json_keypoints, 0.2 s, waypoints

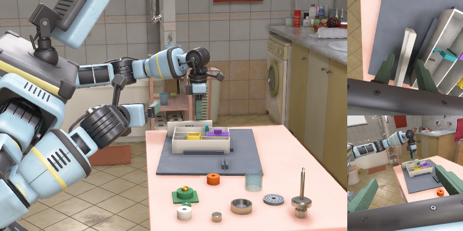R 353 -285 283, 35 93 -7, 93 -35 9, 110. L 621 273 91, -1 -1 -100, -10 -99 1, 41. Base. Camera 286 -1466 603, 13 95 -28, 99 -15 -2
{"right": {"points": [310.4, -397.2, 291.8, 292.3, -262.6, 277.9, 413.7, -307.9, 289.0]}, "left": {"points": [621.7, 273.9, 211.0, 617.9, 243.0, 91.2, 624.1, 303.3, 90.8]}, "base": [0.0, 0.0, 0.000]}

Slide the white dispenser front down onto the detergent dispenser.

{"right": {"points": [310.5, -397.2, 291.9, 292.4, -262.6, 277.9, 413.7, -307.9, 289.0]}, "left": {"points": [620.1, 273.9, 199.1, 616.7, 243.1, 79.3, 623.1, 303.4, 78.9]}, "base": [-0.8, 0.2, 0.000]}
